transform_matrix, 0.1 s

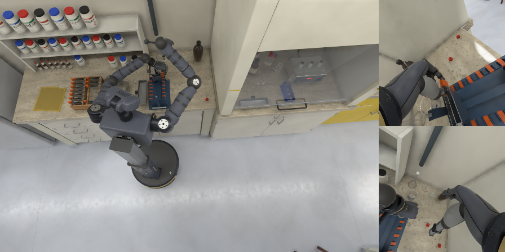R 599 -118 478, 0 0 -100, 100 0 0, 96, tips 15 -12 123, 21 106 124, 4 106 125, -13 107 122, -28 104 102. L 587 -66 204, 0 0 -100, -27 96 0, 8, tips 15 -29 124, 15 -61 126, 7 -44 65, -10 -43 57, -22 -41 52. Base. Camera -382 -475 1690, 35 7 -93, 18 -98 -1
right matrix: -0.001 1.000 -0.001 0.599 1.000 0.001 0.000 -0.118 0.000 -0.001 -1.000 0.478; gripper: 0.096; thumb: 0.015 -0.012 0.123; index: 0.021 0.106 0.124; middle: 0.004 0.106 0.125; ring: -0.013 0.107 0.122; little: -0.028 0.104 0.102
left matrix: -0.964 -0.266 0.004 0.587 -0.266 0.964 0.003 -0.066 -0.004 0.002 -1.000 0.204; gripper: 0.008; thumb: 0.015 -0.029 0.124; index: 0.015 -0.061 0.126; middle: 0.007 -0.044 0.065; ring: -0.010 -0.043 0.057; little: -0.022 -0.041 0.052
base: 0.000 0.000 0.000

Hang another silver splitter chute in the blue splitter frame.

right matrix: -0.001 1.000 0.000 0.599 1.000 0.001 0.000 -0.119 0.000 0.000 -1.000 0.478
left matrix: -0.964 -0.266 0.014 0.589 -0.266 0.964 0.009 -0.063 -0.016 0.005 -1.000 0.180; gripper: 0.000; thumb: 0.015 -0.038 0.122; index: 0.017 -0.053 0.123; ring: -0.010 -0.042 0.057
